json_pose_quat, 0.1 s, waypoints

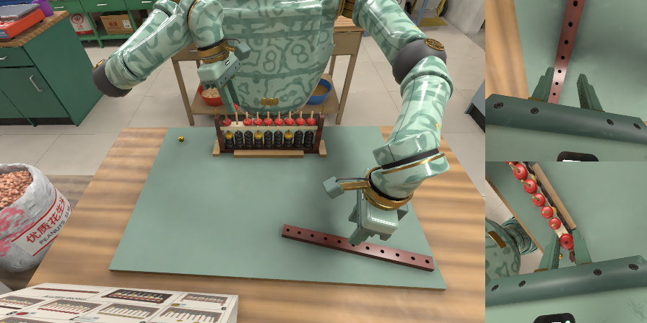R 354 -88 186, 10 23 -97, 94 -35 1, 22. L 628 173 78, -3 -11 -99, -98 20 1, 39. Base. Camera 902 6 563, -68 -11 -73, -8 99 -8
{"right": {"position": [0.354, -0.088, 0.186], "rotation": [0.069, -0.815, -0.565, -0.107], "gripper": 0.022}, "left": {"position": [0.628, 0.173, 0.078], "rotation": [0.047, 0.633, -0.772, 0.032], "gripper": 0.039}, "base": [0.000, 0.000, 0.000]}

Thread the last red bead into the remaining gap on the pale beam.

{"right": {"position": [0.344, -0.084, 0.191], "rotation": [0.072, -0.815, -0.566, -0.104], "gripper": 0.000}, "left": {"position": [0.641, 0.177, 0.072], "rotation": [0.034, 0.630, -0.775, 0.031]}, "base": [-0.001, 0.000, 0.000]}
